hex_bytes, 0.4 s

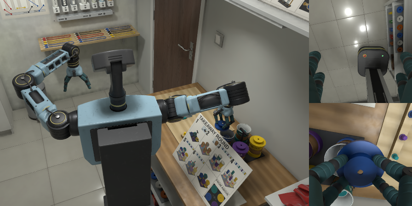R 408 1051 1190, 0 100 1, -57 -1 82, 34, tips 19 -26 131, 19 25 131, -19 25 131, -19 -25 131. L -417 877 1287, 0 100 0, 97 0 23, 112, tips 19 66 131, 19 -66 131, -19 -66 131, -19 66 131. Base. Camera 1207, 1 61 79, 100 -2 0

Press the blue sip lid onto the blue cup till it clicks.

7A66F07B57EB80189AD33800800800800800800800800800800800800800800800800800800000800800800800800800800800800800800800800800800
